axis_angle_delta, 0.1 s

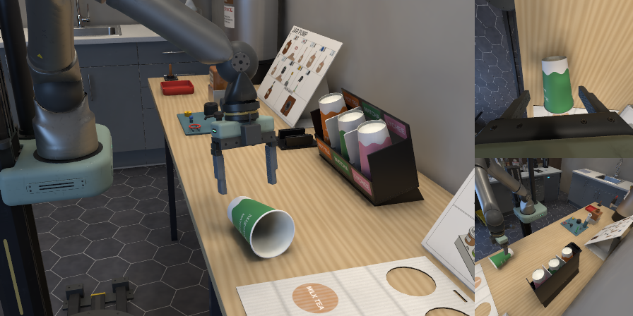R 396 -390 112, 3 -22 -97, 98 18 -1, 93. Camera 180 -1164 502, 23 89 -39, 97 -25 0

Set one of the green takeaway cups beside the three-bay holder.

position: -0.5 2.2 -0.7; rotation: -0.97 -0.23 0.05 10.0
